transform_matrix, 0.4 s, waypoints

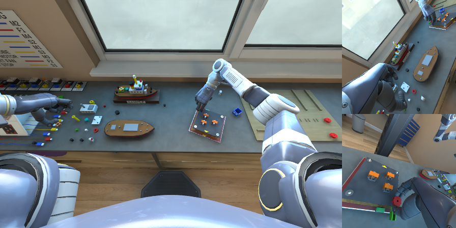R 515 -186 55, 0 0 -100, -75 66 0, 23, tips 15 26 125, 23 63 125, 6 63 126, -10 43 56, -22 42 51. L 344 420 232, 0 -1 -100, -88 48 0, 21, tips 17 -22 107, 17 -72 108, 6 -43 74, -10 -40 66, -21 -39 60. Base. Head 0 57. Camera 103 1 631, 54 0 -84, 0 -100 0
right matrix: -0.664 -0.747 0.001 0.515 -0.747 0.664 0.001 -0.186 -0.002 -0.001 -1.000 0.055; gripper: 0.023; thumb: 0.015 0.026 0.125; index: 0.023 0.063 0.125; middle: 0.006 0.063 0.126; ring: -0.010 0.043 0.056; little: -0.022 0.042 0.051
left matrix: -0.483 -0.876 -0.001 0.344 -0.876 0.483 -0.006 0.420 0.006 -0.002 -1.000 0.232; gripper: 0.021; thumb: 0.017 -0.022 0.107; index: 0.017 -0.072 0.108; middle: 0.006 -0.043 0.074; ring: -0.010 -0.040 0.066; little: -0.021 -0.039 0.060
base: 0.000 0.000 0.000
head: 0.000 1.000

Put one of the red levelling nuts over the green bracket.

right matrix: -0.670 -0.742 0.000 0.515 -0.742 0.670 0.001 -0.185 -0.001 0.001 -1.000 0.053; gripper: 0.031; thumb: 0.015 0.021 0.125; index: 0.023 0.068 0.125; middle: 0.006 0.068 0.126; ring: -0.010 0.042 0.056; little: -0.021 0.041 0.052
left matrix: -0.484 -0.875 0.000 0.344 -0.875 0.484 -0.009 0.420 0.008 -0.004 -1.000 0.232; middle: 0.006 -0.043 0.075; ring: -0.010 -0.040 0.067; little: -0.021 -0.039 0.059
base: 0.000 0.001 0.000
